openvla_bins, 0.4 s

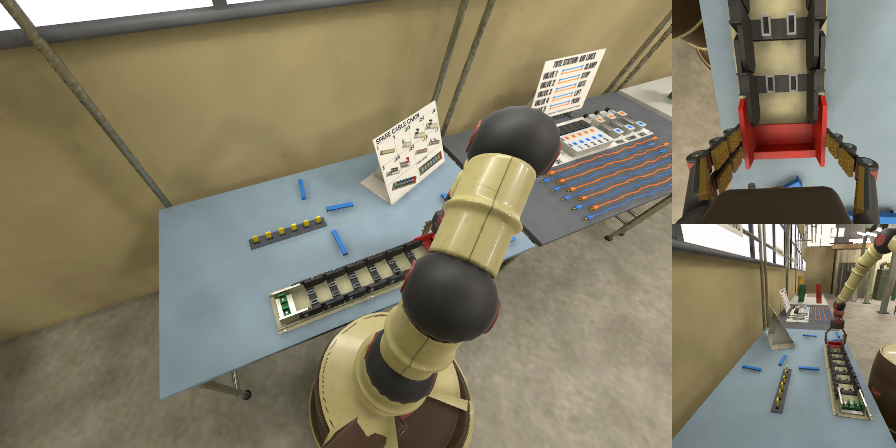R 365 90 1001, 0 59 81, -37 -75 55, 109. Base. Camera 1732, 0 -59 -81

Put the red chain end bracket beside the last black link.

128 133 134 128 128 128 196 128 128 128
